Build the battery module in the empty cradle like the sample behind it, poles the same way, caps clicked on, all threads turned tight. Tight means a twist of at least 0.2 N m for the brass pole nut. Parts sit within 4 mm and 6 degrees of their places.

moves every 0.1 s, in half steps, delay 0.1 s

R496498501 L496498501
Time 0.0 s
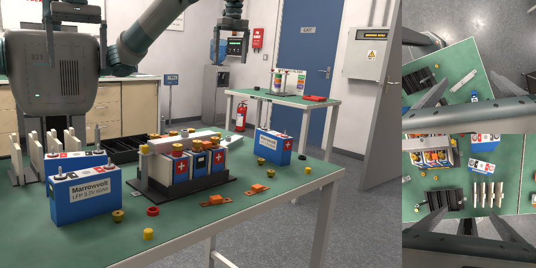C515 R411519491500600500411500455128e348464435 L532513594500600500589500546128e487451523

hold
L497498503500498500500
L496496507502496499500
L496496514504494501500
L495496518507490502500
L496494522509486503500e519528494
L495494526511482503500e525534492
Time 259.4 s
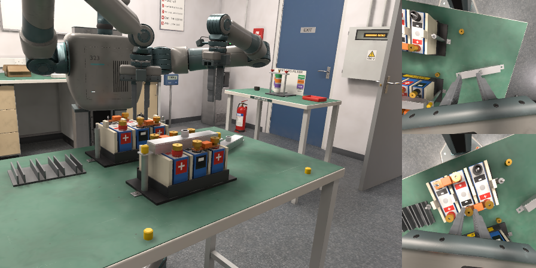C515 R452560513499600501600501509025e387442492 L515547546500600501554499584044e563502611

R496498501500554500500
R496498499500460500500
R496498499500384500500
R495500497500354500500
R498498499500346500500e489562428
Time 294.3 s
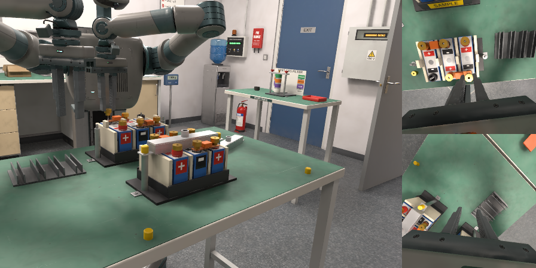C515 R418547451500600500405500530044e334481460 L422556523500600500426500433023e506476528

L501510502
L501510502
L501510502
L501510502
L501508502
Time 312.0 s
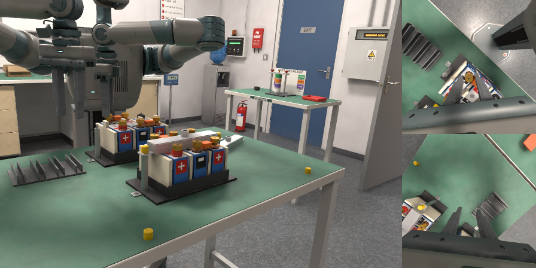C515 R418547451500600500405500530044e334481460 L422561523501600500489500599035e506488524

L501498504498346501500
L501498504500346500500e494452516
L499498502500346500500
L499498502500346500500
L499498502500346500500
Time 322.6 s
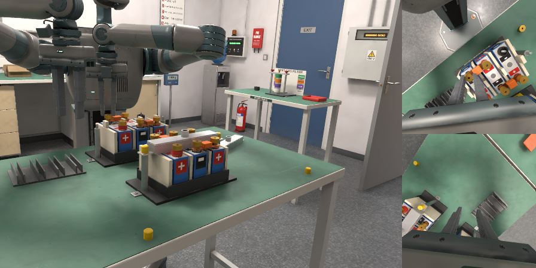C515 R418547451500600500405500530044e334481460 L423561523500600499598500518024e506494523

hold
hold
hold
L501498502498520501500e505500503
L501498502498536501500
L501498502500536500500
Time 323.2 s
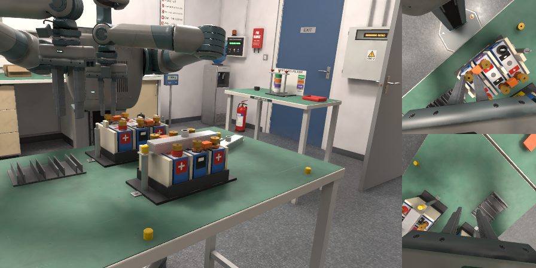C515 R418547451500600500405500530044e334481460 L423561523500600500599500512023e507494523

L501498502500522500500
hold
hold
hold
L501498502498512501500
L501498502498522501500
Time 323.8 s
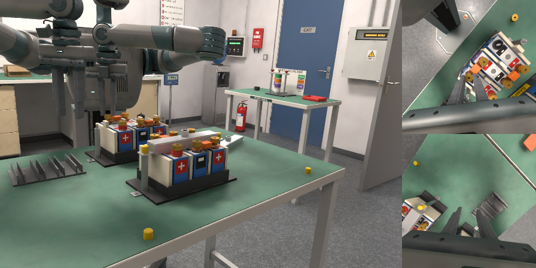C515 R418547451500600500405500530044e334481460 L423561523500600500600500500023e507495523

hold
L501498502500512500500
hold
hold
hold
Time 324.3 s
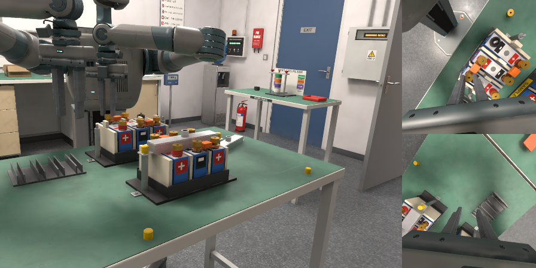C515 R418547451500600500405500530044e334481460 L422561523500600499600500490023e507496523

L501498504500514500500
L501498504500522500500
L501498504500522500500
hold
hold
hold
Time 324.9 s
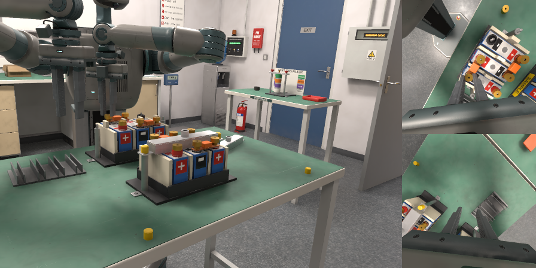C515 R418547451500600500405500530044e334481460 L422561523500600500598500481023e507497522

hold
hold
hold
L502498501
hold
hold
L502498501500502500511
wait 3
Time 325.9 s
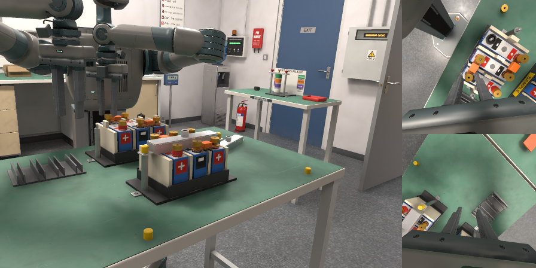C515 R418547451500600500405500530044e334481460 L423561523500600500598500480034e507497522

hold
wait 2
L510484505498494501500
L521470508498484501500
L551460516498464501500
L578462524500442500526
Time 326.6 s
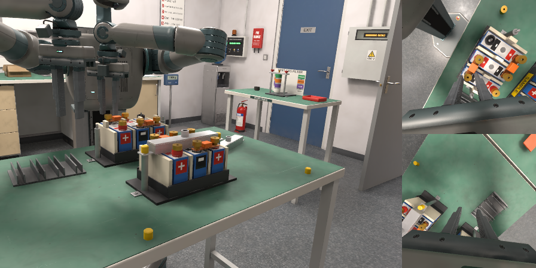C515 R418547451500600500405500530044e334481460 L424559523500600499598500483034e508496523

L604470531500424500500e599468579
L615480536500414500500e608472593
L618484537500410500500e613478604
L618488537502408499500e609484611
L618488537502408499500
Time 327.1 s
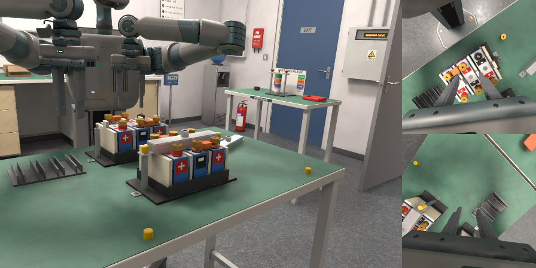C515 R419547451500600500405500530044e334481460 L444553529500600499594500533060e527489539

L620490537502408499500
L620490537500410500500
L620490537500410500500
L618490537500410500500e571506639
L618490537502408499500e561506640
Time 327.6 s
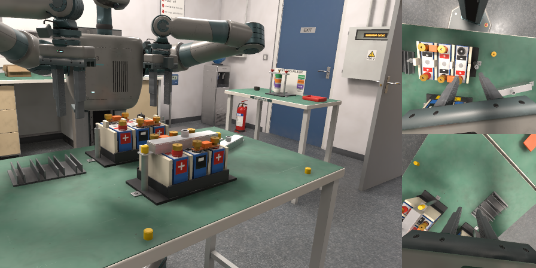C515 R419547451500600500405500530044e334481460 L469551536500600499553501584060e548488565

L618490537501408498500
L618490537501410498500
L618490537499410498500
L619488535499410498500
L617490535499410498500e521524625
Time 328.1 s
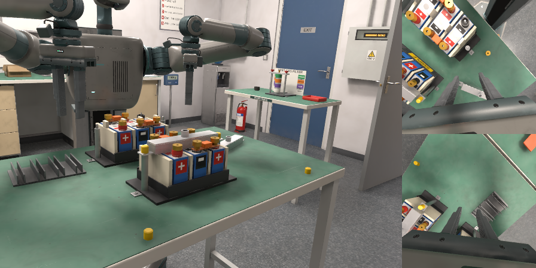C515 R419546451500600500405500530044e334481460 L494549543500600500490500599060e560491595

L617488535502410499500
L615488536502410499500
L614488537501412498500
L599490531499424498500
L578492524499440498500
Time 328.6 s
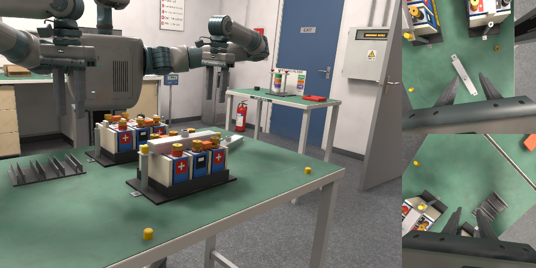C515 R419546451500600500405500530044e334481460 L519547550499600501431499572060e563497620

L546494515499462498500
hold
hold
hold
hold
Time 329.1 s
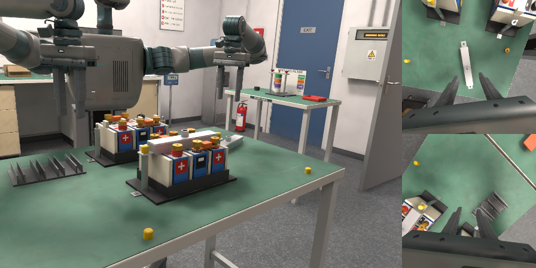C515 R419546451500600500405500530044e334481460 L529546553500600500413500550060e562500628

hold
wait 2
L495498497
hold
L495498497
hold
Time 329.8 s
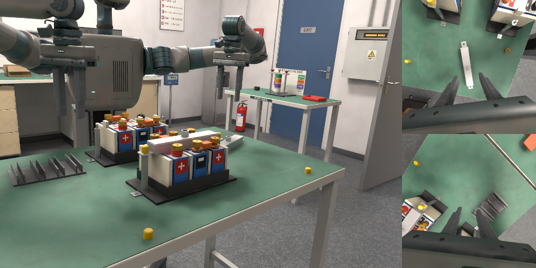C515 R419546451500600500405500530044e334481460 L529546553500600500414500550060e562500628

L496498501
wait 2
R510500526500488500500
R523504554500474500500
R539508588500456500500
R550510610500444500500
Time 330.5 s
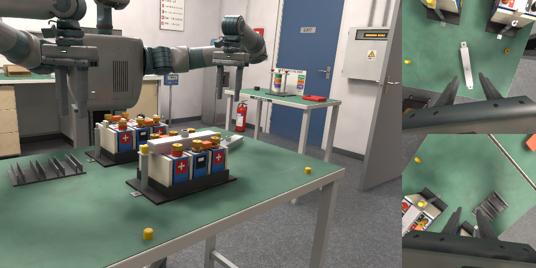C515 R420547454500600500403500525044e335481460 L529546553500600500414500550060e563500628

R559508626500436500500e572492497
R560508630500434500500e584488500
R561506632502434499500e590488502
R561506632502434499500e597494504
R561506632502434499500e602496507
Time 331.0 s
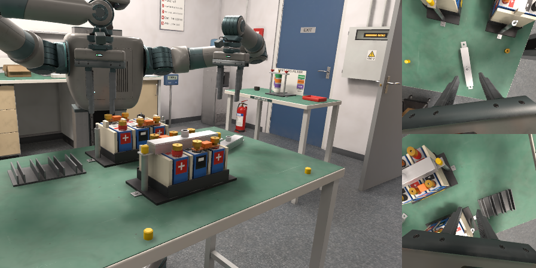C515 R432549479500600499402499482044e350479460 L529546553500600500414500550060e563500627

R558504631502434499500e608496513
R558502631502434499500e615496520
R558504631502434499500e618498525
R561504632502434499500
R560504630502434499500
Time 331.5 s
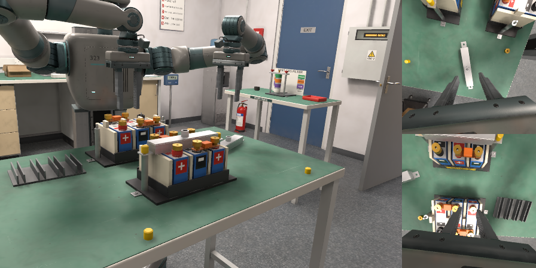C515 R446550506500600499422499438044e373477463 L529547553500600500414500550060e563500627

R560502630502434499500
R558502631502434499500e625506554
R557504627501436498500e621506562
R556508623501438498500
R551518612499444498500
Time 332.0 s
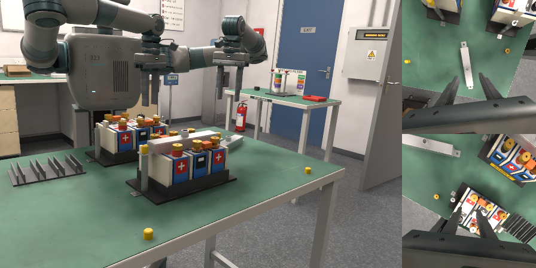C515 R459551533499600500459500409044e400477473 L529547553500600500414500550060e563499627

R546528603500448500500
R540540590500454500500
R535552581502460499500
R530566572502464499500
R528578565501468498500e560552540
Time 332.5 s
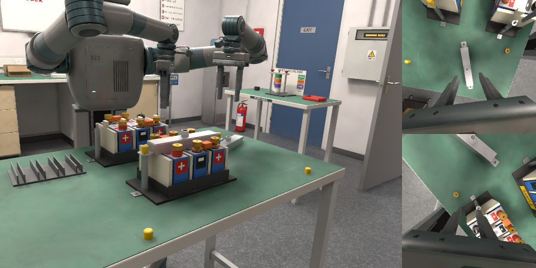C515 R469557554499600499495499400044e420482486 L529547553500600500414500550060e563499627

R526596557501470498500e558560541
R522606552501474498500
R518604545500478500500
R513586536499484498500
R507554523499490498500
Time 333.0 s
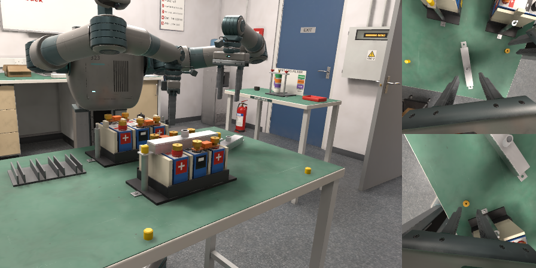C515 R475577566499600500517500401044e433495494 L529546553500600500414500550060e563499627

R501526510
hold
hold
hold
hold
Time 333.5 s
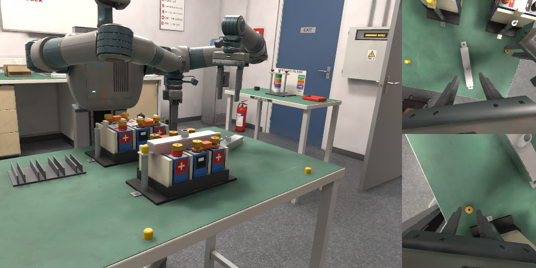C515 R476584569500600500521500402044e435499497 L529546553500600500414500550060e563499627

R498512501 L509498483
R498524501 L519498461
R498532501 L535498435e501486454
R500526500 L543498420e502488443
R498516501 L544496424e500488446
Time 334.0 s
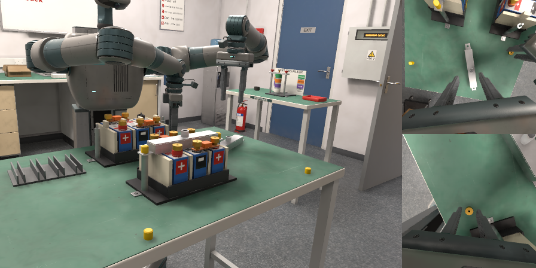C515 R476588569500600500521500402044e436501497 L533547546500600501414499550060e563499623

L535496437
R496502501 L520496463
R497500503500498500500
hold
R498498501500500500465
